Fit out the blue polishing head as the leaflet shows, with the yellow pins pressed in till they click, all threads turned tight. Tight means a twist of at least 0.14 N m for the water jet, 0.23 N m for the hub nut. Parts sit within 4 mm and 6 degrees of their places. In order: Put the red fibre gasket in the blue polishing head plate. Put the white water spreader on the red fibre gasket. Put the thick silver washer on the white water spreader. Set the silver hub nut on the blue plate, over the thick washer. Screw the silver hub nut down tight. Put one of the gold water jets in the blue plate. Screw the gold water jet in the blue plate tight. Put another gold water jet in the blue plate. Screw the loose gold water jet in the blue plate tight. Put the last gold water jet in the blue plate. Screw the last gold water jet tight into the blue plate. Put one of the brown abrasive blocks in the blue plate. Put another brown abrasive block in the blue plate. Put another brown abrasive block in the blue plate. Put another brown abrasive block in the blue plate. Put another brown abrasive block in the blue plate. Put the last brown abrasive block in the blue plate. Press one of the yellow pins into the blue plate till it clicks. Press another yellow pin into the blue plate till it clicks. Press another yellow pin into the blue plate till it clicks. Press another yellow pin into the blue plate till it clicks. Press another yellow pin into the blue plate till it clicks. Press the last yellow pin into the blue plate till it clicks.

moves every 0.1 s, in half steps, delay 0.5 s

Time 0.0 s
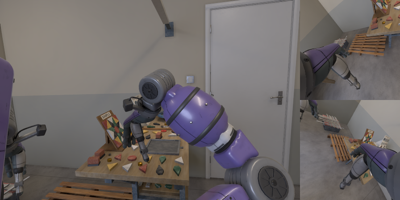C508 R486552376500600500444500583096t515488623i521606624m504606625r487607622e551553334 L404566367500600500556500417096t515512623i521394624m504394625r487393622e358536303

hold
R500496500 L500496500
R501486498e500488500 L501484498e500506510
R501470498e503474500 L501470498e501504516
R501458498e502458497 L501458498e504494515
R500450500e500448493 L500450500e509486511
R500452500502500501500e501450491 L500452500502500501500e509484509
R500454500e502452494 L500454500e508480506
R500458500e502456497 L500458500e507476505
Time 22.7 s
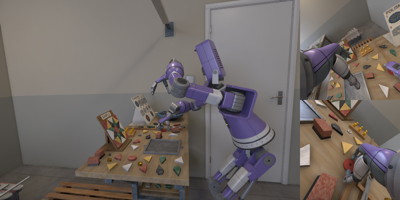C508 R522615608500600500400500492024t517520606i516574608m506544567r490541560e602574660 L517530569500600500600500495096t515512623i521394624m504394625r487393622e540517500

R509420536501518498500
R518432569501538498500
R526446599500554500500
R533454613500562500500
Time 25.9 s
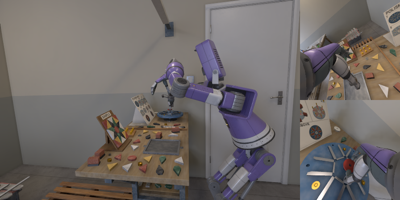C508 R546591700500600500510500600024t517520607i516574608m506544566r490542558e619534670 L517530569500600500600500495096t515512623i521394624m504394625r487393622e540517500

R500510500
R500510500
R500512500
R500512500
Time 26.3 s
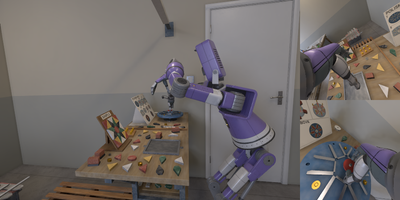C508 R546593700500600500510500600024t517520607i516574608m506544566r490542558e618535670 L517530569500600500600500495096t515512623i521394624m504394625r487393622e540517500

R500512500
R500508500
hold
Rr500499501
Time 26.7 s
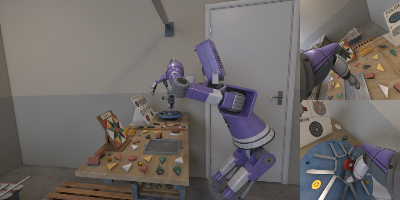C508 R546595700500600500510500600024t517520607i516574608m506544566r490542558e618535670 L517530569500600500600500495096t515512623i521394624m504394625r487393622e540517500

Rt500503499i501495498r500500501
Ri501496498r499500500
Rt500501500i500498500r500500499
Rt500499500i500501500
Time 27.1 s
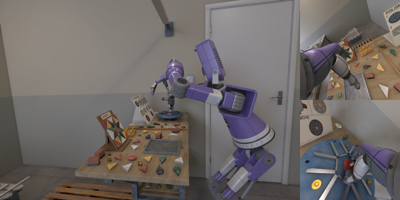C508 R546597700500600500510500600024t517520607i516574608m506544566r490542559e618536670 L517530569500600500600500495096t515512623i521394624m504394625r487393622e540517500

Rt499499500
Rt499498500i500503500
Rt500497501
Rt500495504i499505503r500500501
Rt500496503m500499503r500499504
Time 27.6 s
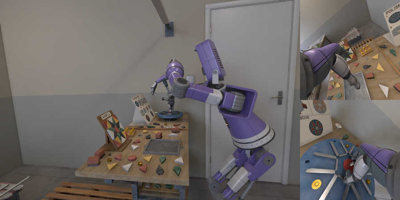C508 R546597700500600500510500600024t517519607i516574608m506544566r490542558e618536670 L517530569500600500600500495096t515512623i521394624m504394625r487393622e540517500

Rt499498501i499503502m500500506r500499505
Rm500500507r500499505
Rm500501508r500500504
hold
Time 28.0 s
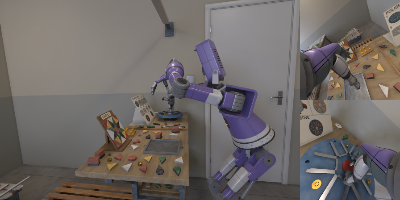C508 R546597700500600500510500600030t516516608i516577609m506544566r490542558e618536670 L517530569500600500600500495096t515512623i521394624m504394625r487393622e540517500

Rm500501506
R500500500
R500498500m500501502
R500482500m500500501
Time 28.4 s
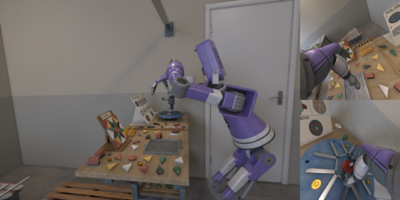C508 R546597700500600500510500600033t515514609i515580611m506543573r490540564e618536670 L517530569500600500600500495096t515512623i521394624m504394625r487393622e540517500

R500464500
R500446500m500499497
R500438500m500500496
R500446500
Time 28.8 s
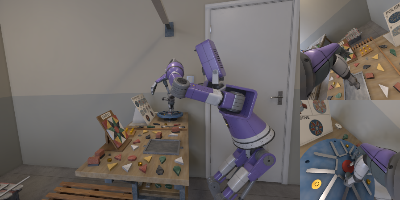C508 R546597700500600500510500600034t515514609i515580611m506544578r490541566e618536670 L517530569500600500600500495096t515512623i521394624m504394625r487393622e540517500

R500462500m500500498
R500480500
hold
hold
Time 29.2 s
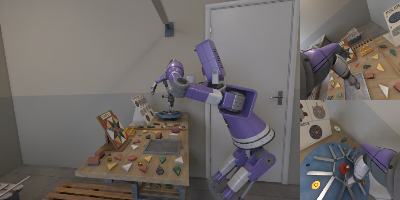C508 R546587700500600500510500600033t515514609i515580611m506544576r490541566e619533670 L517530569500600500600500495096t515512623i521394624m504394625r487393622e540517500

hold
hold
B499497501
B498493503
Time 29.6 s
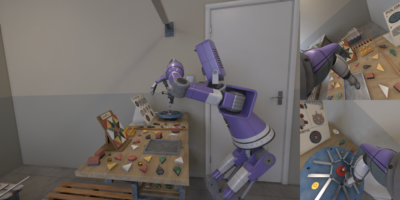C508 R546581699500600500510500600033t515514609i515580611m506544574r490541566e619532670 L517530569500600500600500495096t515512623i521394624m504394625r487393622e540517500

R500500503 B497488505
B497484506
B496480508
B495476510
B493472511
B493469512
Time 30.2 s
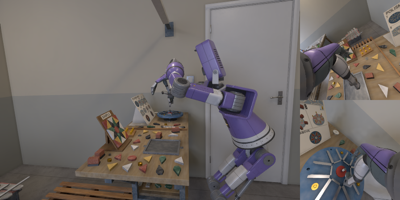C508 R545581701500600500509500600033t515514609i515580611m506544574r490541566e619532672 L518530570500600500600500496096t515512623i521394624m504394625r487393622e541517502

B492467513
B492465514
B492463515
B492461516
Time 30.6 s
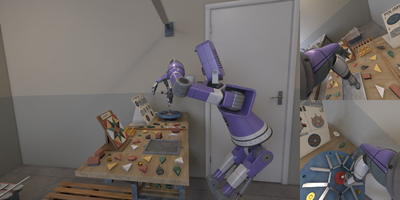C508 R544581708500600500506500600033t515514609i515580611m506544574r490541566e618532681 L519530576500600500600500498096t515512623i521394624m504394625r487393622e545517509

B491461516
B491460516
B491461516
B492461516
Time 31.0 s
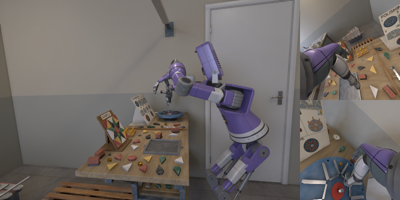C508 R541581719500600500502500600033t515514609i515580611m506544574r490541566e616532695 L522530586500600500600500502096t515512623i521394624m504394625r487393622e550517520

B492463515
B492464514
B492466514
B493468513
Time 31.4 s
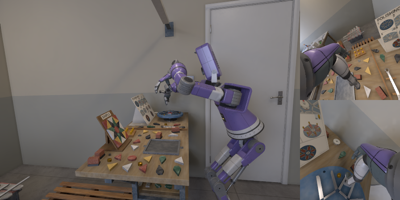C508 R537581731500600500497500600033t515514609i515580611m506544574r490541566e614532710 L525530597500600500600500507096t515512623i521394624m504394625r487393622e556517532

B494472511
B494475510
B495479509
B496482507
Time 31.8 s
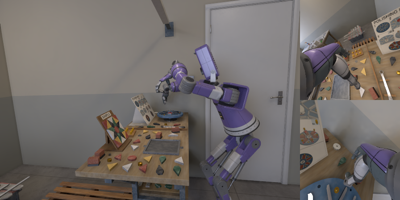C508 R533581742500600500493500600033t515514609i515580611m506544574r490541566e611532724 L527530608500600500599500511096t515512623i521394624m504394625r487393622e560517544

B497486505
B498490504
B499495502
hold
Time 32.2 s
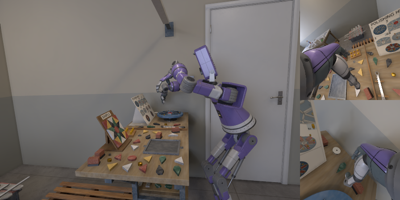C508 R530582749500600500490500600033t515514609i515580611m506544574r490541566e608532734 L527530615500600500599500514096t515512623i521394624m504394625r487393622e563517553

hold
hold
hold
hold
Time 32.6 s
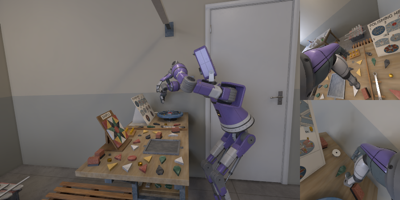C508 R529582752500600500489500599033t515514609i515580611m506544574r490541566e607532738 L528530618500600500599500516096t515512623i521394624m504394625r487393622e564517556

R488510516500492500500t500495508i500506509
R475522536500480500500t500494509
R460538557500470500500
R450544570499462502500
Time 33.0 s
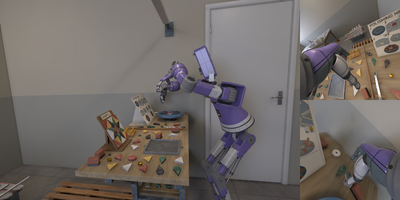C508 R529581752500600500489500599033t515514609i515580611m506544574r490541566e607532738 L528530618500600500599500516096t515512623i521394624m504394625r487393622e564517556

R445548578499458502500
R445550578500458503500
R452552569502464501500
R462550554502472501500
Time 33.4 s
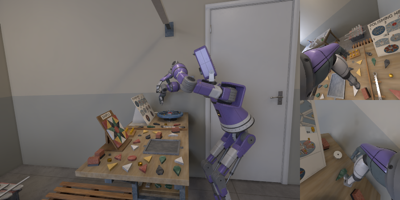C508 R524586759501600500477500597042t515508618i515586619m506544574r490541566e606535738 L528530618500600500599500516096t515512623i521394624m504394625r487393622e564517556

R476544530502482501500
R488538514
R497522505
R499508502502500501500
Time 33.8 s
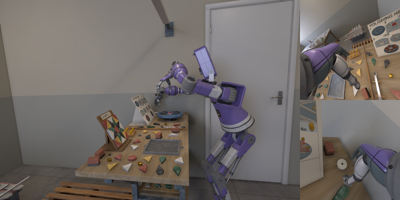C508 R514596774501600499450501587042t515508618i515586620m506544574r490541566e600550736 L528530618500600500599500516096t515512623i521394624m504394625r487393622e564517556

R500500500
hold
R500504500
R500520500
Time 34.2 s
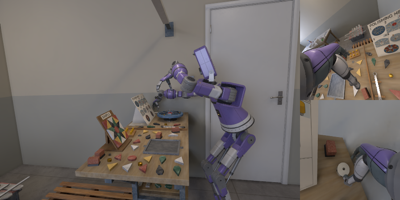C508 R510603778501600499444501583042t515508618i515586620m506544574r490541566e596556733 L528530618500600500599500516096t515512623i521394624m504394625r487393622e564517556

R500540500
R500546500
R499540502
R500524500
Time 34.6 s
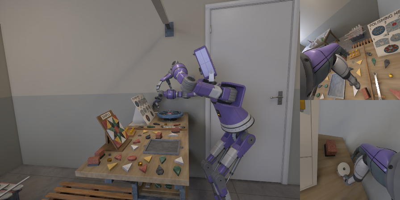C508 R510604778500600500444500583042t515508618i515586620m506544574r490541566e596556734 L528530618500600500599500516096t515512623i521394624m504394625r487393622e564517556

hold
hold
hold
R500502500t500502497i500497496
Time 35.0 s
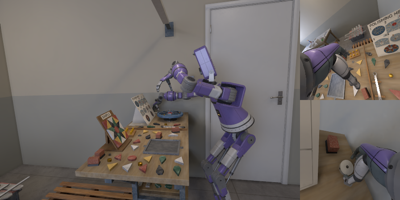C508 R510612779500600500444500583042t515508618i515586620m506544574r490541566e595559732 L528530618500600500599500516096t515512623i521394624m504394625r487393622e564517556

R500506500t500505492i500495493
R500510500t500505492i500496493
R500510500t500504493i500496493
R500510500t501504495i501496494
R500508500t501504497i501496497
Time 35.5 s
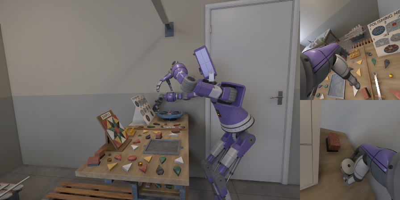C508 R510613778500600500444500583041t515508618i515585619m506544574r490541566e595560732 L528530618500600500599500516096t515512623i521394624m504394625r487393622e564517556

Rt500501500i500500501
Rt499502500i500497501m500500499r500500499
Rt500505500i501494500m500500497r500500497
Rt500506499i501493498
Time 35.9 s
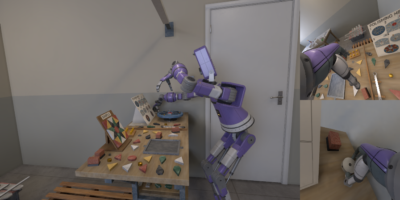C508 R510615778500600500444500583032t516515608i516579609m506544574r490541566e595560732 L528530618500600500599500516096t515512623i521394624m504394625r487393622e564517556

Rm500500497r500500497
Rm500500497r500500497
Rm500500497
Rm500500497r500500497
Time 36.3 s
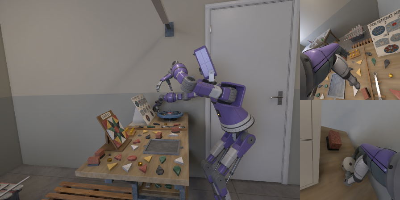C508 R510615778500600500444500583030t516516608i516578609m506544573r490541564e595561732 L528530618500600500599500516096t515512623i521394624m504394625r487393622e564517556

hold
R500496500m500500497r500501497
R500486500
R500466500m500500497r500501498
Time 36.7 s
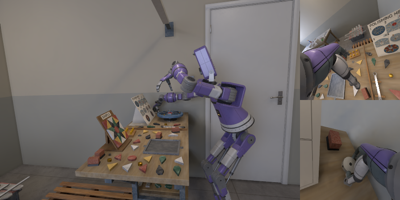C508 R510615778500600500444500583029t515516607i516578609m506544569r490541560e595561732 L528530618500600500599500516096t515512623i521394624m504394625r487393622e564517556

R498444499
R502426494500498500500
R508418486500492500500t501506499m500501499r500501499e526450518
R519422459502476501500e553394532
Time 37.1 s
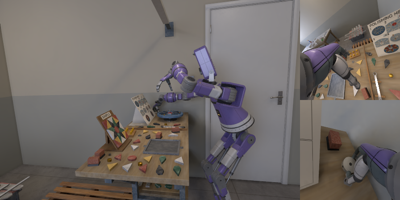C508 R511614778500600500444500583030t515516607i516578609m506544565r490542557e595560732 L528530618500600500599500516096t515512623i521394624m504394625r487393622e564517556

R530432426502460501500e571340528
R545444402498452499500e570326508
R547450391497448498500e560350488
R549458393496446499500
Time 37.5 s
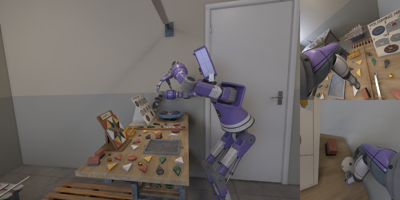C508 R511601777500600500442500581030t515516607i516578609m506544563r490542556e598553735 L528530618500600500599500516096t515512623i521394624m504394625r487393622e564517556

R550464391496444499500
R551472389497442500500
R549480388498442499500
R550490384498440499500
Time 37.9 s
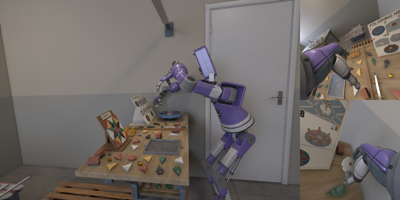C508 R519588759500600502419499559030t516516607i516578609m506545563r490543555e612521737 L528530618500600500599500516096t515512623i521394624m504394625r487393622e564517556

R549496385498442499500
R549500383498440499500
R547500389498442499500
R544506396497446500500
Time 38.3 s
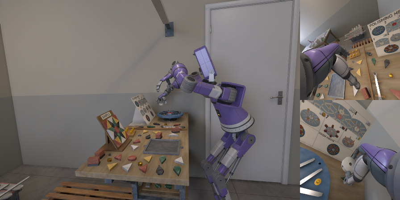C508 R529582736499600501402499522030t516516607i516578609m506545563r490543555e624508734 L528530618500600500599500516096t515512623i521394624m504394625r487393622e564517556

R537514413497454500500
R521526442498470499500
R508534474498486499500
R501526491
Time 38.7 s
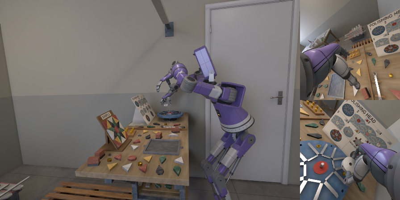C508 R540581713500600501402500481030t516516607i516578609m506545563r490543555e631507733 L528530618500600500599500516096t515512623i521394624m504394625r487393622e564517556

hold
hold
hold
R499500502
